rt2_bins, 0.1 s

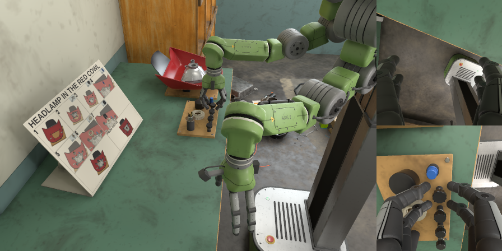R 469 -69 32, 0 0 -100, -100 0 0, 26, tips 18 -21 147, 18 21 146, -18 21 146, -18 -21 147. L 362 507 125, 0 0 -100, 36 -93 0, 126, tips 18 74 147, 18 -74 147, -18 -74 147, -18 74 147. Base. Camera 386 979 730, 14 -78 -61, -99 -17 -2

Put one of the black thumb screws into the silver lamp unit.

0 128 128 128 128 128 128 209 128 131 128 128 126 129 128 126 129 128 130 128 128 128 128 128 128 128 0 128 128 128 128 128 128 128 128 128 128 128 128 128 128 128
